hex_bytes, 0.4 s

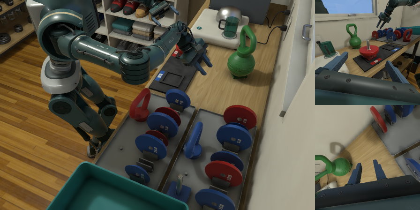R 203 687 862, 62 78 -10, -60 39 -71, 34. L 61 740 1376, 51 9 -86, -82 35 -45, 110. Base. Camera 1712, 0 72 69, 100 0 0

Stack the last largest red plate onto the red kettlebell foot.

BAB9E59F26D6790532B0F800800800800800800000800800800
